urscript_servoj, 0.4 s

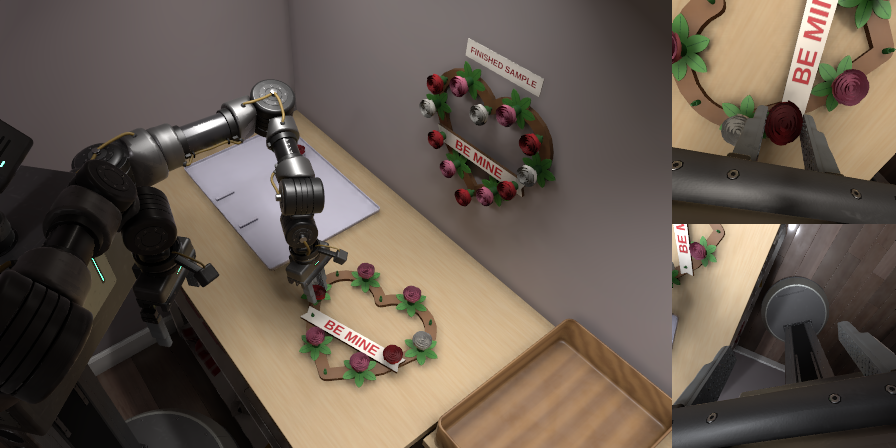R joints 135 0 -87 116 -69 41 -145, 316 21 418, 0 0 -100, 0 -100 0, 110. L joints 89 54 -107 120 -67 -16 132, 459 330 99, 16 -6 -98, -36 -93 0, 35. Torso joints 773. Base. Camera 700 -454 1190, -16 67 -72, 98 22 -2
servoj([2.3622, 0.0035, -1.5138, 2.0246, -1.1991, 0.7182, -2.5259]) # right
rq_move(0) # right
servoj([1.5595, 0.9455, -1.8714, 2.0885, -1.1734, -0.2770, 2.3019]) # left
rq_move(173) # left
set_torso([0.773])
set_base([0.000, 0.000, 0.0000])

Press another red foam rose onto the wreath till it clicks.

servoj([2.3619, 0.0046, -1.5131, 2.0264, -1.1987, 0.7176, -2.5247]) # right
servoj([1.5359, 0.9131, -1.8930, 2.1185, -1.1508, -0.3190, 2.3311]) # left
rq_move(178) # left
